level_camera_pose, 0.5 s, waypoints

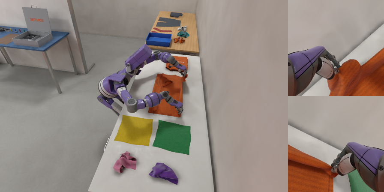R 343 1094 1059, 30 95 -6, 87 -30 -38, 0, tips 15 38 125, 22 52 126, 3 51 126, -12 47 122. L 440 1011 1506, 30 95 -5, -89 30 34, 0, tips 15 -49 120, 25 -55 125, 3 -54 125, -12 -50 122. Base. Camera 1956, 1 66 75, 100 -2 0
R586774515530595494587470462000t500500500i500500500m500500500r500500500 L610753627530595495411530534000t500500500i500500500m500500500r500500500 B500500500

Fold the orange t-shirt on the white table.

R583773515533594494587467462000t505539479i497474488m502488494 L605752627533594494412533534000t504478487i494520491m501510495
